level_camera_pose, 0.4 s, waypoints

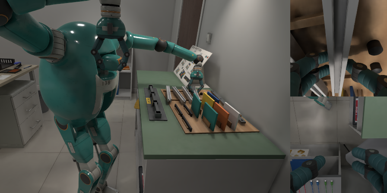R -104 147 580, 0 100 0, 99 0 11, 39, tips 0 -29 146, 12 28 147, -12 28 147. L 387 446 1164, -6 88 -47, 99 0 -13, 17, tips 0 16 145, 12 -18 146, -12 -18 146. Base. Camera 482, 3 40 92, 100 -6 0
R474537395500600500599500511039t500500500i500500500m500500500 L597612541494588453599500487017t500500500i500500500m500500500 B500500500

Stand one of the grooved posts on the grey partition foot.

L597601541494588453599500487002t500469482i500525489m500525489
